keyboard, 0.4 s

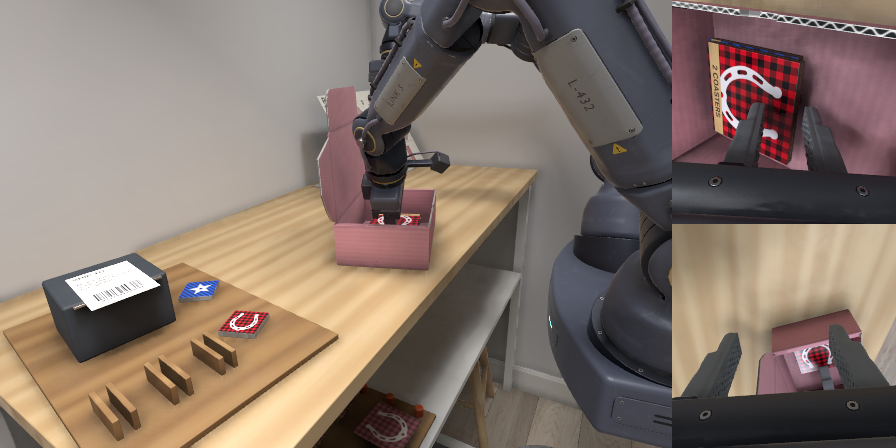R 131 82 1000, -6 98 -20, 90 -3 -43, 70. L 92 261 742, 13 86 50, -22 51 -83, 30. Base. Camera 303, -2 33 94, 100 6 0

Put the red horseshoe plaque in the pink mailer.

L> a1 r1 s2 k2
